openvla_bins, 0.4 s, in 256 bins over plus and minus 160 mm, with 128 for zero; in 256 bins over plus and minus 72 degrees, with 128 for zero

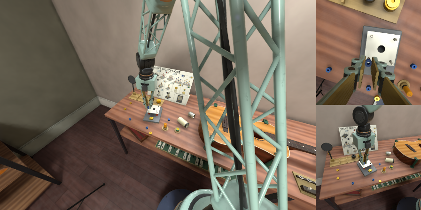R -72 3 804, -1 74 67, 98 14 -15, 15. Base. Head -5 42. Camera 653, 0 -74 -67

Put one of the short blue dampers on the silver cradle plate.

128 130 129 128 128 128 1 128 128 128 128 128
